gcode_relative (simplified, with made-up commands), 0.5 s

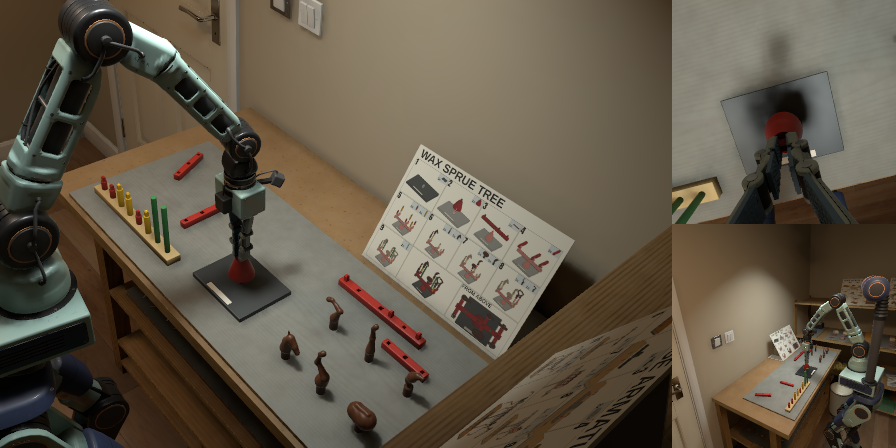R 449 11 119, 1 0 -100, 16 -99 0, 9. Base. Camera -69 -1048 1164, 45 63 -63, 85 -53 8

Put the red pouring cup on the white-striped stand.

G91 G1 X0.3 Y0.3 Z-20.3 A0.0 B0.0 C0.0 S0.2
